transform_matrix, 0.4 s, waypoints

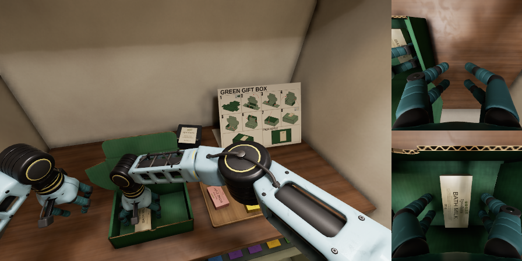R 481 88 849, 0 0 -100, -2 100 0, 86, tips 18 -51 131, 19 51 131, -19 51 131, -19 -51 131. L 490 257 950, 17 0 -99, 0 100 0, 28, tips 19 22 131, 19 -22 131, -19 -22 131, -19 22 131. Base. Head -13 38. Camera 139 -17 1444, 77 -17 -61, -22 -98 0
right matrix: -1.000 -0.015 0.000 0.481 -0.015 1.000 0.000 0.088 0.000 0.000 -1.000 0.849; gripper: 0.086; thumb: 0.018 -0.051 0.131; index: 0.019 0.051 0.131; middle: -0.019 0.051 0.131; ring: -0.019 -0.051 0.131
left matrix: -0.985 -0.003 0.171 0.490 -0.003 1.000 0.000 0.257 -0.171 -0.001 -0.985 0.950; gripper: 0.028; thumb: 0.019 0.022 0.131; index: 0.019 -0.022 0.131; middle: -0.019 -0.022 0.131; ring: -0.019 0.022 0.131
base: 0.000 0.000 0.000
head: -0.220 0.659

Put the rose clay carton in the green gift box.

right matrix: -1.000 -0.015 0.000 0.480 -0.015 1.000 0.000 0.053 0.000 0.000 -1.000 0.927; thumb: 0.018 -0.051 0.130; ring: -0.019 -0.052 0.131
left matrix: -0.984 -0.003 0.180 0.490 -0.002 1.000 0.005 0.257 -0.180 0.005 -0.984 0.951; index: 0.019 -0.022 0.132; middle: -0.019 -0.021 0.131
